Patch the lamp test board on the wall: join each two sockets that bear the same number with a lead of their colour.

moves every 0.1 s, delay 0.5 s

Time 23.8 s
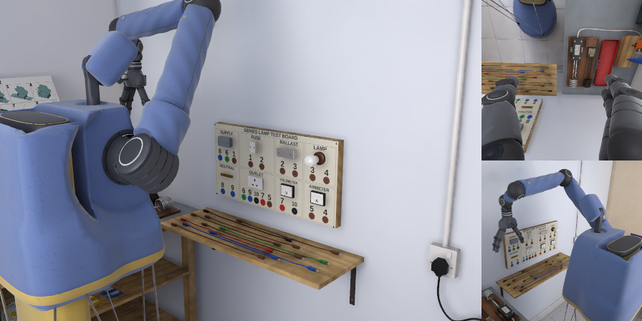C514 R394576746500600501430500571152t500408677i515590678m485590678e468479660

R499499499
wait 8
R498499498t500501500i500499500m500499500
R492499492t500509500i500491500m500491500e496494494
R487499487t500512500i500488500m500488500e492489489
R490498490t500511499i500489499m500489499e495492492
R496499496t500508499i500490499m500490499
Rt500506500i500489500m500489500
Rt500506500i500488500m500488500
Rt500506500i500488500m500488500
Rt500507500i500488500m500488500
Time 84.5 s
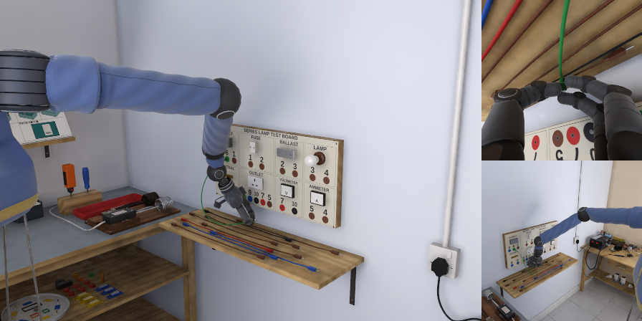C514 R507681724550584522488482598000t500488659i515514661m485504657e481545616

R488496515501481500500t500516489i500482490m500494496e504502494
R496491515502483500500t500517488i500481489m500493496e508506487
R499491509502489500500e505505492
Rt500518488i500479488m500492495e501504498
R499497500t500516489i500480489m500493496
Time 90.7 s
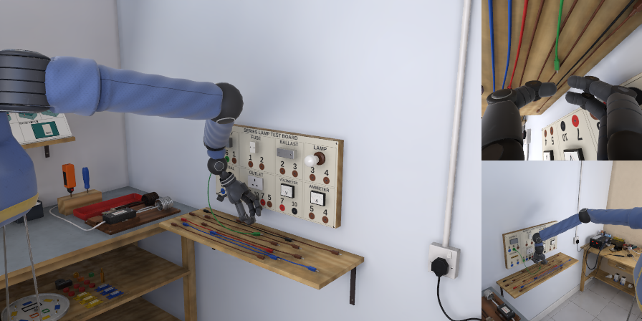C514 R511674711555584504527478594015t500480658i515518660m485518660e483549613

hold
hold
hold
hold
hold
R500511499499496499500
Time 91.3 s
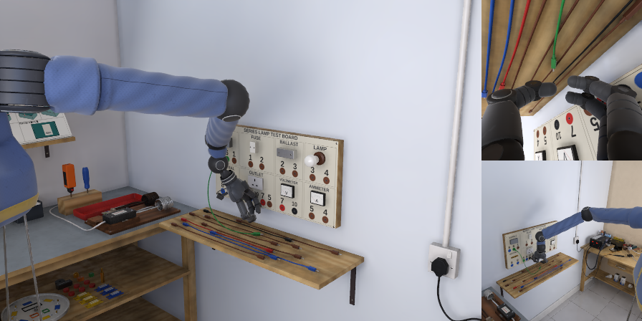C514 R511672712553584512518475595015t500480658i515518660m485518660e487546608

R501524498497492499500
R501529498497490499500e496514501
R501527499498491500500e496511502
R500522498499494500500
R499515498
R499508499
R499504499
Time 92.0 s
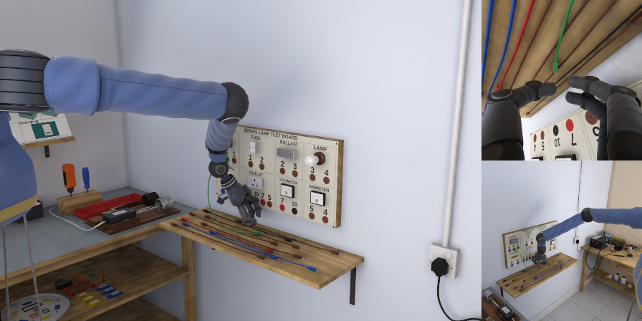C514 R511677711553584513512478597015t500480658i515518660m485518660e486549608

hold
hold
R499498499
R500497498
hold
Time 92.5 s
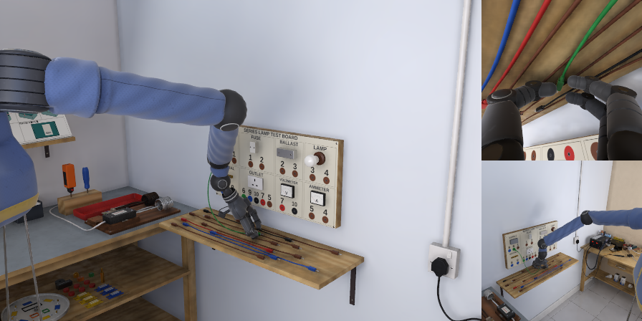C514 R512688712552584516503480598015t500480658i515518660m485518660e485553608

R500498499
R500499499
R499501499
hold
hold
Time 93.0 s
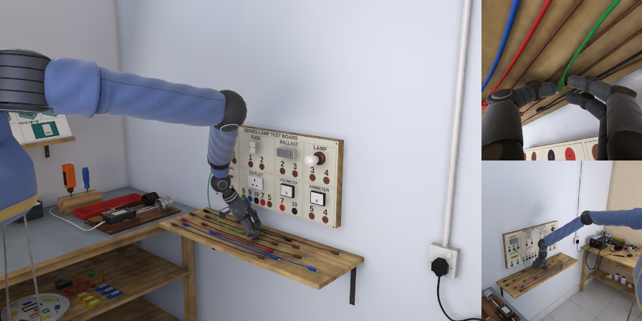C514 R512689711552584516503480598015t500480658i515518660m485518660e485553608

Rt500504500i500496500m500496500
Rt500505500i500495500m500495500
Rm500495500
Rt500504500i500495500m500495500
Rt500498500i500500501m500495500
Rt500498500m500495500
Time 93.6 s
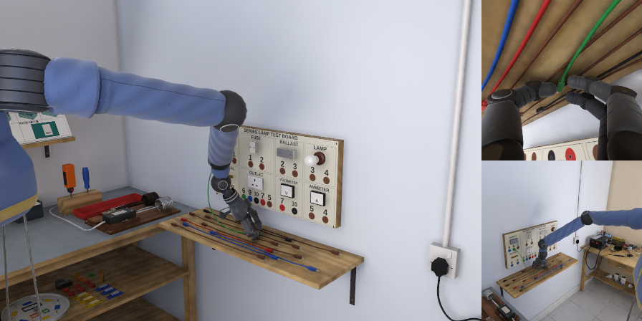C514 R513689711552584516503480598015t500480658i515518660m485518660e485554608

Rt500502499i500498499m500498499
Rt500508496i500494497m500496497
Rt500513493i500490495m500492494
Rt500513492i500489495m500490494
Rt500513492
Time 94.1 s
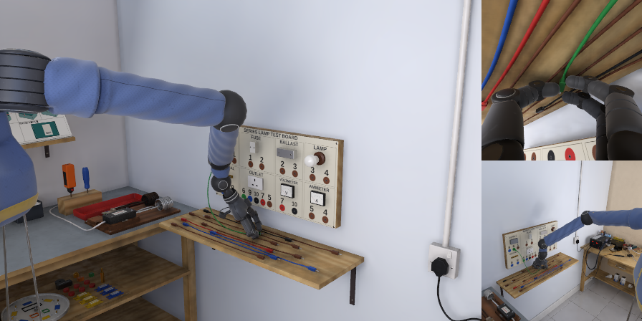C514 R513689712552584516503479598006t500485659i515516660m485511660e485554608

hold
R499499499
R499494499
R499488499
R499479500t500510495i500494498m500491495
